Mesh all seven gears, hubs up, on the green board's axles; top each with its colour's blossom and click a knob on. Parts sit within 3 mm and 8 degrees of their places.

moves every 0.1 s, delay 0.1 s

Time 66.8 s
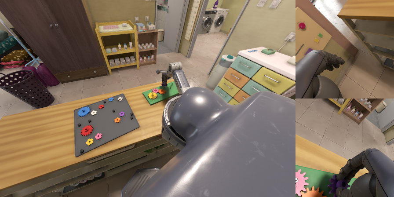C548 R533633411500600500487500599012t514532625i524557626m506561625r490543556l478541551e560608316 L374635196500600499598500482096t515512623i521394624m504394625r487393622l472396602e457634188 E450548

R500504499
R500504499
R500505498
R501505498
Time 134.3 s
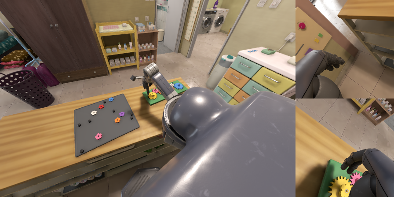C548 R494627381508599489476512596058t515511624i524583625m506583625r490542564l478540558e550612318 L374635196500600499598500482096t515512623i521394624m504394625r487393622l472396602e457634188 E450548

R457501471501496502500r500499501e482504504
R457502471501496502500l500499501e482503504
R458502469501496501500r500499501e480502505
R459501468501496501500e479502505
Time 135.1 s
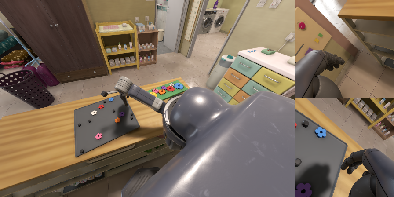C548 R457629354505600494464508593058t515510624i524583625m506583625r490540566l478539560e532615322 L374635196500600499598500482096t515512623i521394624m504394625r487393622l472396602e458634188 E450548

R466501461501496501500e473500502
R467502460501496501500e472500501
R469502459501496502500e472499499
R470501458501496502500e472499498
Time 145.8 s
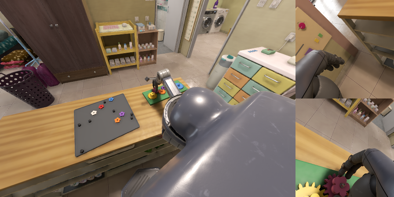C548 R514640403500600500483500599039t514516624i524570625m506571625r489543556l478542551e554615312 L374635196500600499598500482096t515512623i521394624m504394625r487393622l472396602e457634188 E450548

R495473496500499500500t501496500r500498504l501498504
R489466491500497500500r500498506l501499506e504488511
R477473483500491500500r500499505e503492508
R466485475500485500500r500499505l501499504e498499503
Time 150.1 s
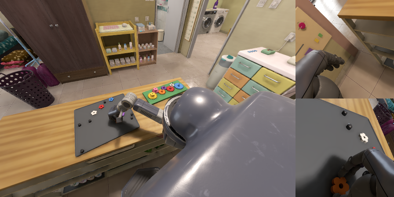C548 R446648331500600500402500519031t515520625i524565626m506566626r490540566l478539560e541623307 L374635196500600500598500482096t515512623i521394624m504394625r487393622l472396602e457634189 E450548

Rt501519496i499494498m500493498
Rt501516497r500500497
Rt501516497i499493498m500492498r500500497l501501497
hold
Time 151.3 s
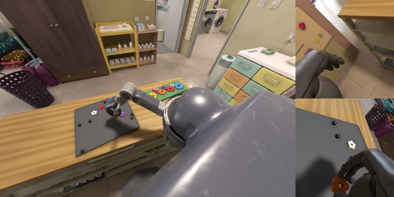C548 R447630333500600500402500521028t515522625i524565625m506566626r490541557l479540552e539618317 L374635196500600500598500482096t515512623i521394624m504394625r487393622l472396602e458634189 E450548

R515492533500515500500
R520499536500518500500r500501499l500501499
R524500537500519500500
R528499537500519500500e512500495
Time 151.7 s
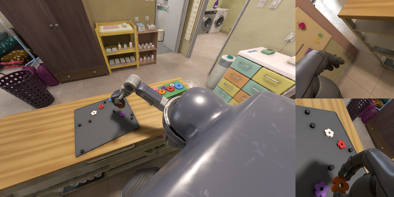C548 R453627348500600500410500543028t516523624i524565625m506566626r490542556l478541551e541615320 L374635196500600500598500482096t515512623i521394624m504394625r487393622l472396602e458634189 E450548

R533499537501518500500e514499494
R537500536501518500500e514501493
R539500534500518500500e513501492
R542499532500517500500e513500492
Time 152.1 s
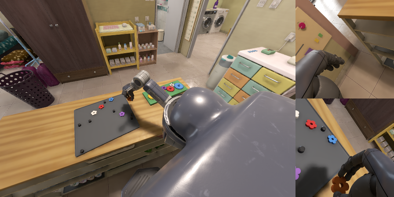C548 R468627364500600500425500566028t516523624i524565625m506566626r490543556l478542551e546615317 L374635196500600499598500482096t515512623i521394624m504394625r487393622l472396602e458634189 E450548

R544499530500516500500e513500492
R545500528501515500500e512500492
R545499527501515499500
R546499526500515499500
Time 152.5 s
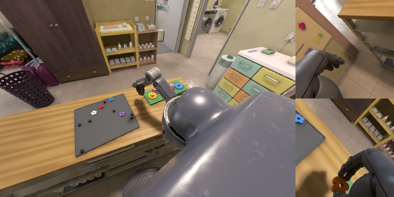C548 R487627378499600500443500582028t516523624i524565625m506566626r490543556l478542551e552615313 L374635196500600499598500482096t515512623i521394624m504394625r487393622l472396602e457634188 E450548

R547499525500515500500
R548499524500515500500e511496495
R548499523501516500500e511495497
R548500523501516499500e509495498
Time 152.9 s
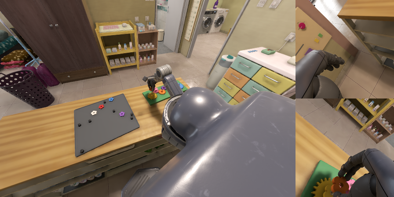C548 R508627389500600500464500593028t516523624i524565625m506566626r490543556l478542551e557615310 L374635196500600499598500482096t515512623i521394624m504394625r487393622l472396602e457634189 E450548

R546502522500516499500e507495500
R539508519500514500500e505498498
R531515514500512500500
R517517507501507500500t500515497i499492498m500492497
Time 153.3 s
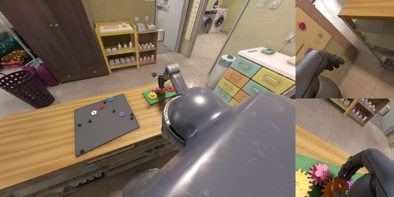C548 R526630398500600500486500599028t516523624i524565625m506566626r490543556l478542551e560613310 L374635196500600499598500482096t515512623i521394624m504394625r487393622l472396602e457634189 E450548

R505514502
R500508499
R500502498500500499500
hold
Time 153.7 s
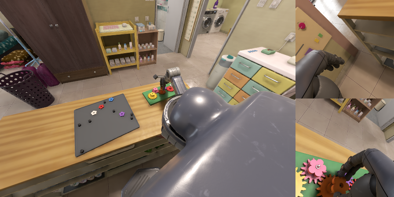C548 R529635400500600500490500599028t515522625i524564625m506566625r490543556l478542551e559615307 L374635196500600499598500482096t515512623i521394624m504394625r487393622l472396602e457634189 E450548

hold
R499499499
R499500500
R498501501
R499502500
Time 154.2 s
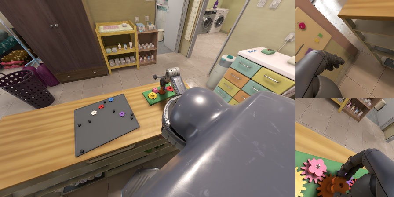C548 R529635400500600500490500599028t515522625i524564625m506566625r490543556l478542551e559615308 L374635196500600499598500482096t515512623i521394624m504394625r487393622l472396602e457634189 E450548

R500504499
R500505499
R500504499
R500504499t502516497
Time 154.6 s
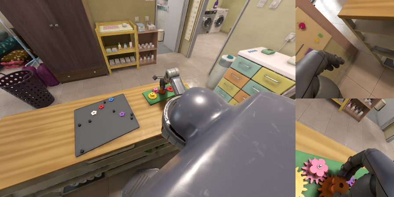C548 R529637400500600500490500599028t515522625i524564625m506566625r490543556l478542551e558615307 L374635196500600499598500482096t515512623i521394624m504394625r487393622l472396602e457634189 E450548

R500504499
R500504499
R501506498
R500499499
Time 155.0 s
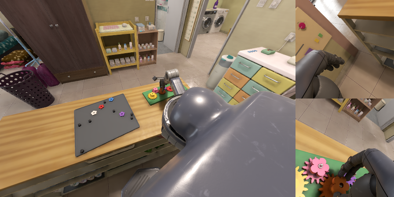C548 R528638401500600500490500599028t515522625i524564625m506566625r490543556l478542551e558616307 L374635196500600500598500482096t515512623i521394624m504394625r487393622l472396602e457634189 E450548

hold
hold
hold
hold
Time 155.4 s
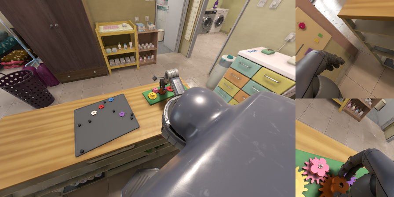C548 R528638400500600500490500599027t516522625i524564625m506565625r490543556l478542551e558616307 L374635196500600499598500482096t515512623i521394624m504394625r487393622l472396602e457634188 E450548

hold
R501500499
R501500498
R501500498
R502501498
R502501498
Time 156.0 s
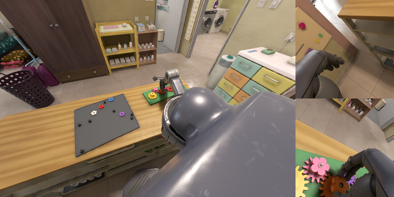C548 R529638400500600500490500599027t516522625i524564625m506565625r490543556l478542551e558616307 L374635196500600499598500482096t515512623i521394624m504394625r487393622l472396602e457634189 E450548

R501502499
R500503499
R500504499
R500504499
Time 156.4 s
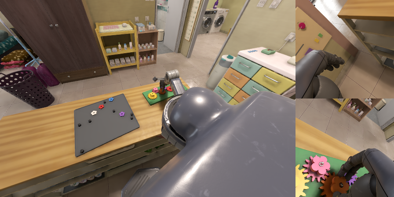C548 R529640400500600500490500599027t516523625i524564626m506565625r490543556l478542551e557617306 L374635196500600499598500482096t515512623i521394624m504394625r487393622l472396602e457634189 E450548

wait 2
Rt500511497i498494498m500495498
R500500499t500503500i500498500m500499500
Rt500499500i500501500m500501500
Rt500498500i500502500m500502500
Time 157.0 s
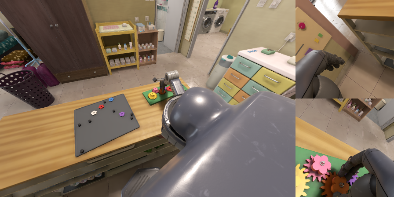C548 R529641400500600500490500599028t516522625i524565625m506566625r490543556l478542551e557617306 L374635196500600499598500482096t515512623i521394624m504394625r487393622l472396602e457634189 E450548

Rt500497500i500504500m500504500
R501499499t500496500i500506500m500505500r500500501
R501498499t500497500i500507500m500505500r500498502l500499501
R500493499t499491500i500513500m500512500r500498506l501498505
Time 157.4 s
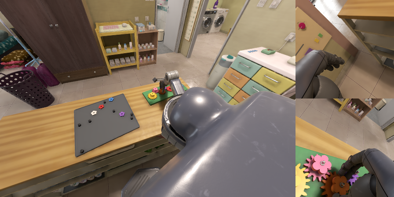C548 R529641400500600500490500599036t516518625i524569626m506570625r490542556l478542551e557617306 L374635196500600499598500482096t515512623i521394624m504394625r487393622l472396602e457634189 E450548

R499485499i499512500m500512500r500499504l500499504
R495473496t499495500r500500503l500499503
R488465493r500501504l501498503
R473472486500499500500l501498503e500493510
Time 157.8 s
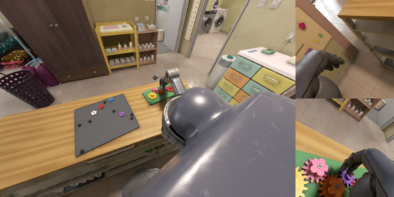C548 R528634399500600500490500599057t515511625i524582626m506582625r490541561l478540555e558615308 L374635196500600499598500482096t515512623i521394624m504394625r487393622l472396602e457634188 E450548

R459485479500498500500e494499506
R453494476500498500500r499500502l500500502e488505504
R452498475500498500500e485506505
R453499475500498500500r500499501e485505505
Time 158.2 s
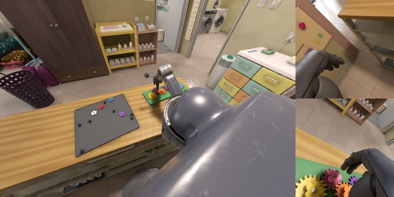C548 R512627392500600500488500599058t515511625i523583626m506583625r490541564l479538558e555615311 L374635196500600499598500482096t515512623i521394624m504394625r487393622l472396602e457634189 E450548

R453500474r500499501l500501501e484504507
R454500473499498501500e482503508
R455499473e481502509
R455499472500498500500e480500509
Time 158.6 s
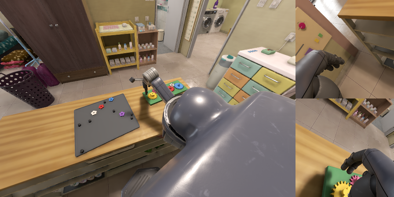C548 R492627381500600500485500599058t515511625i523583626m506583625r490540566l478539559e548617314 L374635196500600499598500482096t515512623i521394624m504394625r487393622l472396602e457634188 E450548

R456499470500498500500e479500510
R457500468500498500500e478500510
R459500466500498500500e476500509
R461499463500497500500e475499508
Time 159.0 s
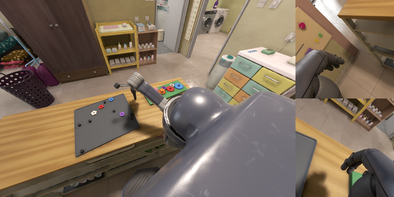C548 R472627368500600500482500598058t515511625i523583626m506583625r490540566l478539560e539617318 L374635196500600499598500482096t515512623i521394624m504394625r487393622l472396602e458634189 E450548

R464500461e475500506
R469503459500497500500e477502502
R474508459e481505496
R484522471e493510487
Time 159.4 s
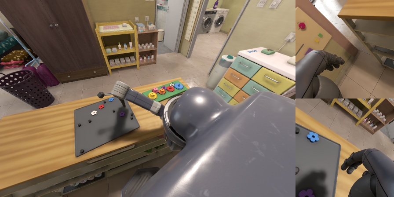C548 R456627352500600501479499598058t515511625i523583626m506583625r490540566l478539560e529617320 L375635196500600499598500482096t515512623i521394624m504394625r487393622l472396602e458634189 E450548

R493534486500499501500e505514480
R499531496
R501520499
R500509499
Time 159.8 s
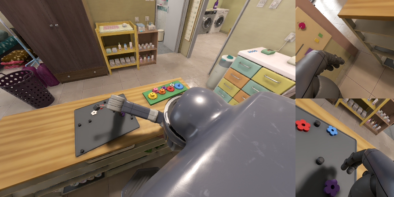C548 R452639344500600501477499597058t515511625i523583626m506583625r490540566l478539560e529622313 L375635196500600500598500482096t515512623i521394624m504394625r487393622l472396602e458634189 E450548

hold
hold
hold
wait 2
R502500500
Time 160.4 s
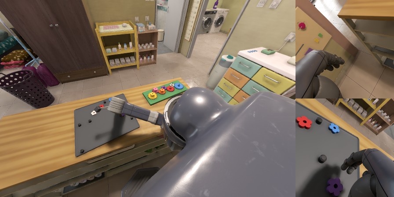C548 R451641343500600500477499597058t515511625i523583626m506583625r490540566l478539560e529623312 L374635196500600499598500482096t515512623i521394624m504394625r487393622l472396602e458634189 E450548

R502500501
hold
hold
hold
R501503499t500503500i500495500m500495500
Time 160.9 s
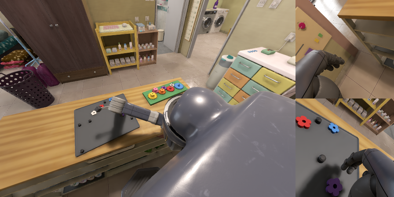C548 R452641344500600500477499597058t515511625i523583626m506583625r490540566l478539560e530623312 L374635196500600500598500482096t515512623i521394624m504394625r487393622l472396602e458634189 E450548

R501507499
R501512499m500495500
R501514500t500503500i500495500m500495500
R501513500t500504500i500495500m500495500
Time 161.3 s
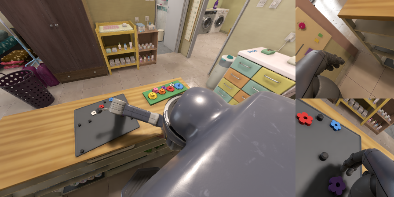C548 R452645344500600500477500597050t515513625i523578626m506578625r490540566l478539560e530624309 L375635196500600500598500482096t515512623i521394624m504394625r487393622l472396602e458634189 E450548

R500509499i500495500m500495500
Rt500505500i500494500m500495500
Rt500505500i500494500m500495500
Rt500505500i500494500m500495500
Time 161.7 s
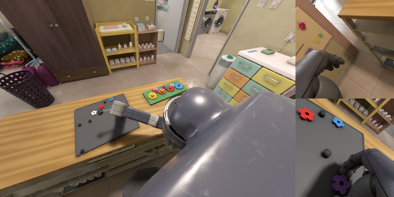C548 R452648344500600500477500597040t515516625i523571626m506572625r490540566l478539560e531625307 L374635196500600500598500482096t515512623i521394624m504394625r487393622l472396602e458634189 E450548

Rt501507500i500494500m500495500
R501502501500501500500t501508499i500494500m500495500
Rt501508499i500494500m500495500
Rt501509499i500494500m500495500
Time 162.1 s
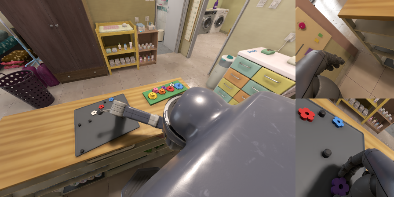C548 R452648344500600500478500597032t515518625i524564626m506566625r490540566l478539560e531625308 L374635196500600500598500482096t515512623i521394624m504394625r487393622l472396602e458634189 E450548

Rt500506499i500498499m500499499
Rt501512498i500496498m500497498r500500499l501500499
Rt501517496i499494497m500495497r500500497l501500497
Rt502519496i499493498m500493498
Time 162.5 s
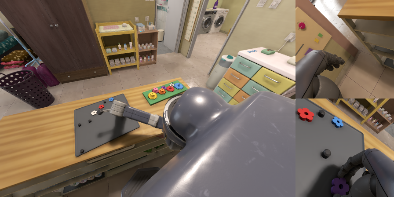C548 R452648344500600500478500598029t515519625i524563625m506564625r490540566l479539559e531625307 L374635196500600500598500482096t515512623i521394624m504394625r487393622l472396602e458634189 E450548

Rr500500497l501500497
R500500501r500500497l501500497
R500494501i498493498
R501486500r500500497l500500498e498494511
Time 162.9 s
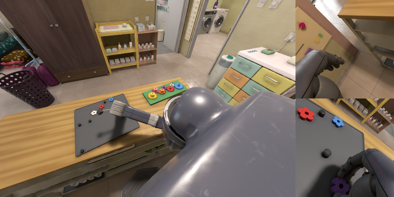C548 R452648344500600500478500598027t515521624i524563625m506564625r490540562l479539555e531625308 L374635196500600500598500482096t515512623i521394624m504394625r487393622l472396602e458634189 E450548

R501471499t501516497m500493497r500501497l500500498
R502459501
R507456509r500501497l500501498
R513461519500499500500
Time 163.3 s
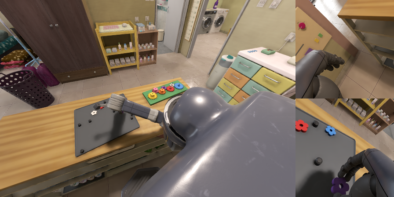C548 R452637344500600500478500598027t515521624i524563626m506564625r490541559l479539553e528622314 L374635196500600499598500482096t515512623i521394624m504394625r487393622l472396602e458634189 E450548

R522477531e512488514
R530492539500499500500r500501499l500501499e523494504
R535499541500499500500e527498496
R537500539500499500500e526499494
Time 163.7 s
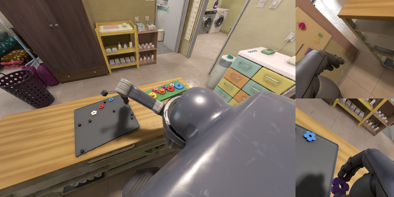C548 R462626359500600500476500597027t515521624i524563626m506564625r490541557l478541551e533617320 L375635196500600500598500482096t515512623i521394624m504394625r487393622l472396602e458634188 E450548

R539500537500499500500t502516497r499501499l500501500e524498493
R540499535501499500500e523498493
R541499533501499500500
R543500532
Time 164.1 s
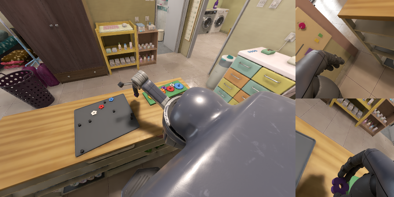C548 R479627375500600500475500597027t515521624i524563626m506564625r490542556l478542551e543616317 L374635196500600499598500482096t515512623i521394624m504394625r487393622l472396602e458634189 E450548

R544499532500499500500
R544499531e518493498
R544499530e518491499
R544499529501499500500e516491500
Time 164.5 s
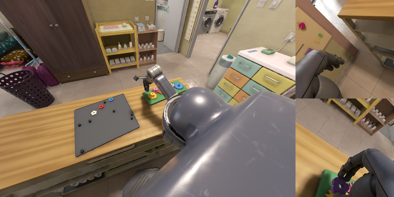C548 R498627390500600500473500596027t515521624i524563626m506564625r489542556l478542551e551614315 L374635196500600499598500482096t515512623i521394624m504394625r487393622l472396602e458634189 E450548

R545499528e514491501
R546499528e513490503
R545499528e512488505
R544501526500499500500e510487506
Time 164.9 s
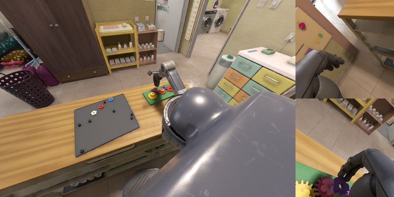C548 R518627403500600500472500596027t515521624i524563626m506564625r489542556l478542551e558610315 L374635196500600499598500482096t515512623i521394624m504394625r487393622l472396602e457634188 E450548

R540508523e507490504
R532516519e504495502
R518518511
R506514503
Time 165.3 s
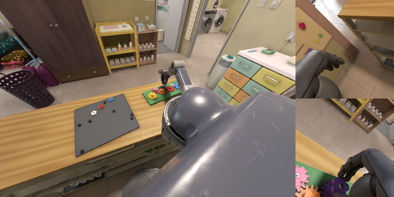C548 R534632412500600499472501596027t515521624i524563626m506564625r489542556l478542551e561606317 L374635196500600499598500482096t515512623i521394624m504394625r487393622l472396602e457634189 E450548

R500508499
R499502498
hold
hold
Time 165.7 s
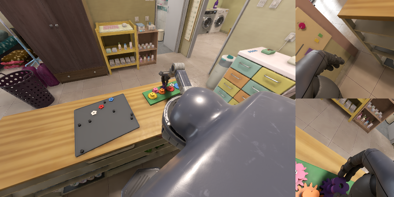C548 R534635413500600500472500596027t515521624i524563626m506564625r489542556l478542551e560607317 L374635196500600499598500482096t515512623i521394624m504394625r487393622l472396602e457634188 E450548

hold
hold
R499498498
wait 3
R500500498
R499501498
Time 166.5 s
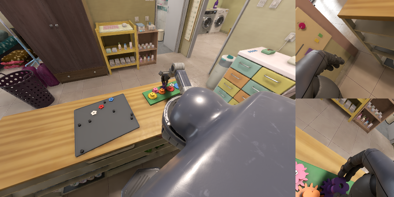C548 R534635413500600500472500596027t515521624i524563626m506564625r489542556l478542551e560607316 L374635196500600499598500482096t515512623i521394624m504394625r487393622l472396602e457634188 E450548

R499502498
R500503498
R500504499
R500504499t500515497i498491498r500501500
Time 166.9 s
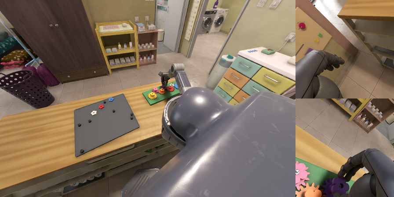C548 R534636412500600500472500596027t515521624i524563626m506564625r489542556l478542551e560608316 L374635196500600499598500482096t515512623i521394624m504394625r487393622l472396602e457634188 E450548

R500504499
R501504499
R500503498
R500503498
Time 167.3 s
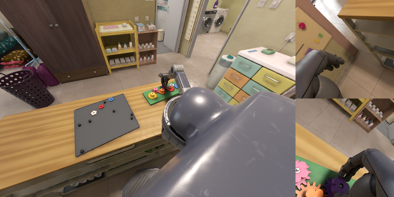C548 R534638412500600500472500596027t514521624i524563626m506564625r490543556l478542551e560608315 L374635196500600499598500482096t515512623i521394624m504394625r487393622l472396602e457634188 E450548

R500504499
R500504499
R500503499
Rt503515497i498492497
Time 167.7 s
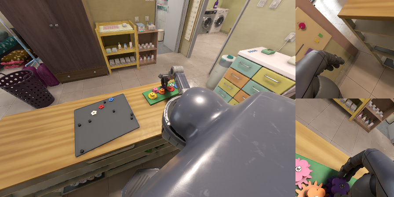C548 R534640412500600500472500596027t514521624i524563626m506564625r490543556l478542551e559609315 L374635196500600499598500482096t515512623i521394624m504394625r487393622l472396602e457634188 E450548

hold
hold
R500500499t501508499i499496499m500496499
R500499499t499500500i500500501m500500501
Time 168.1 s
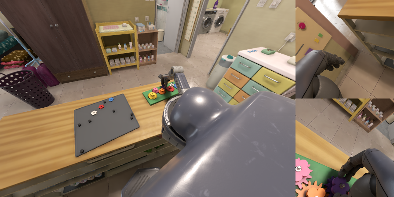C548 R534640413500600500472500596027t515521624i524563626m506564625r490543556l478542551e559609315 L374635196500600499598500482096t515512623i521394624m504394625r487393622l472396602e457634189 E450548

Rt499499500i500501500m500502500
Rt499498500i500502500m500503500
Rt500497499i500504499m500504499
Rt500496500i500510500m500508500r500499502l500499501
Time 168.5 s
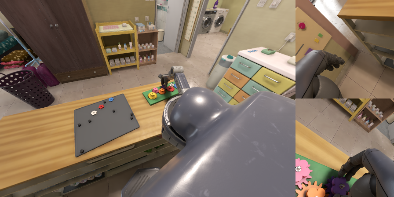C548 R534640412500600500472500596031t514519625i524564626m506566626r490543556l478542551e559609315 L374635196500600499598500482096t515512623i521394624m504394625r487393622l472396602e457634188 E450548

R501498498t501498500m500506500r500500503l500500503
R500493498t501491500i500513500m500512500r500498505l501498505
R499485498i500511500m500511500r500499503l501499503
R494472497501499500500t501496500i500508499r500499502l501498504
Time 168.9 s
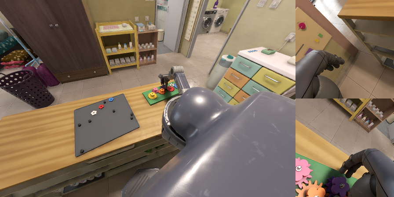C548 R534640412500600500472500596045t514515624i524575626m506575625r490542559l478541554e559609315 L374635196500600499598500482096t515512623i521394624m504394625r487393622l472396602e457634188 E450548

R486464494500498500500r500498504
R472472487500496500500t500501500l501499503e501493506
R458486481500494500500l500500502
R452495478500493500500r500500502
